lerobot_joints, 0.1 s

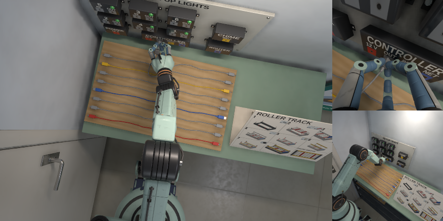R joints -3 37 100 -25 -32 121, 708 93 979, 86 27 -43, 17 -95 -26, 5, tips 0 -14 146, 2 2 140, -12 8 146. Torso joints 270. Base. Camera 347 27 2015, 8 -1 -100, 17 -98 2
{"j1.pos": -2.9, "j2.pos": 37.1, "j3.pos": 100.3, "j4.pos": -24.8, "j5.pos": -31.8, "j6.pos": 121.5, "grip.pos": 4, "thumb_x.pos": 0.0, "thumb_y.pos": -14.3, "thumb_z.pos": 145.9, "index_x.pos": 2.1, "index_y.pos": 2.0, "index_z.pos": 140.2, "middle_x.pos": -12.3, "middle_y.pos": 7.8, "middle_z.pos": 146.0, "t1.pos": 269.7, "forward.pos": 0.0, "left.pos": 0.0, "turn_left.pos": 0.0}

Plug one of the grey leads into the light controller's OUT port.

{"j1.pos": -2.9, "j2.pos": 37.0, "j3.pos": 100.4, "j4.pos": -24.9, "j5.pos": -31.7, "j6.pos": 121.6, "grip.pos": 3, "thumb_x.pos": 0.0, "thumb_y.pos": -15.4, "thumb_z.pos": 145.4, "index_x.pos": 3.2, "index_y.pos": 2.6, "index_z.pos": 140.3, "middle_x.pos": -13.3, "middle_y.pos": 7.9, "middle_z.pos": 146.0, "t1.pos": 269.7, "forward.pos": 0.0, "left.pos": 0.0, "turn_left.pos": 0.0}
